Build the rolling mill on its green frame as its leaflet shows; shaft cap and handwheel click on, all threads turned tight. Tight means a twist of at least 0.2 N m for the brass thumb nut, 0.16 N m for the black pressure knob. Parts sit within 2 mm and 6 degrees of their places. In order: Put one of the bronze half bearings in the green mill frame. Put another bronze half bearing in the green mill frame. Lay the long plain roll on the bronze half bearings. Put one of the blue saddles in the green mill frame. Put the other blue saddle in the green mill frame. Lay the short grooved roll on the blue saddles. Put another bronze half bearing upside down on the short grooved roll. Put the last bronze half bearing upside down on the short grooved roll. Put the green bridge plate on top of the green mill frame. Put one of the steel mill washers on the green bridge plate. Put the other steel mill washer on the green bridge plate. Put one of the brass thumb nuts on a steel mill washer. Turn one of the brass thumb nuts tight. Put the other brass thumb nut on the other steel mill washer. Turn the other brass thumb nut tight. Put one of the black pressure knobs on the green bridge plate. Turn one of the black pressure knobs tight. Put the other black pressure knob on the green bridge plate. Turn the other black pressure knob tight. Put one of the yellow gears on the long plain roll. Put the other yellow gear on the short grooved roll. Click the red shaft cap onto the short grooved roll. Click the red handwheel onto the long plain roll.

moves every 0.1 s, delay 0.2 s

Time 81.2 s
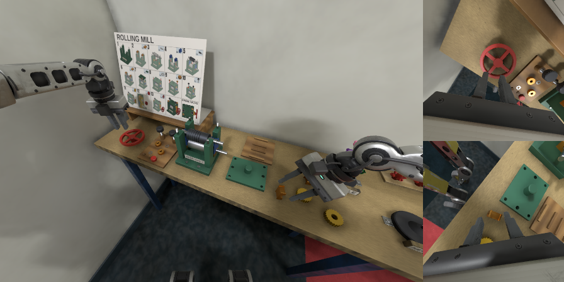C544 R555602302457590508454471584045e627533246 L408591363500600500600500500024e400523292

R498499500506461478500e485493541 Le500500499
R498498501503460479500
R499498501500459479500
R498498500496459479500
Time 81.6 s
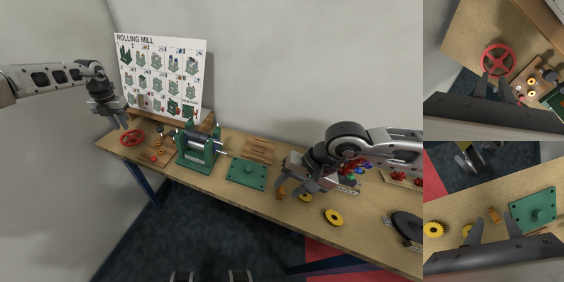C544 R555602302486599502409486539045e623531262 L408591363500600500600500500024e400523293

R498497500493460480500e468490543
R498496500490460481500
R499496500487460481500
R498496500484461482500
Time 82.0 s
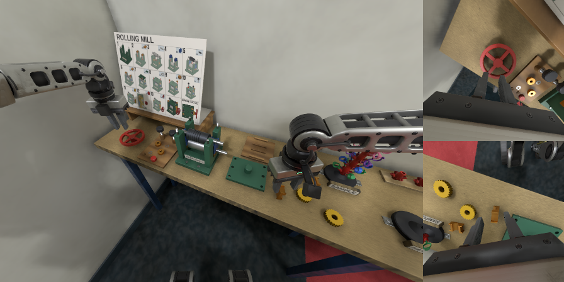C544 R554600302517599496403516480045e612527280 L408591363500600500600500500024e400522292

R498496500481462483500
R498495500479464483500e459495527
R498495500477466484500
R497495500477471486500
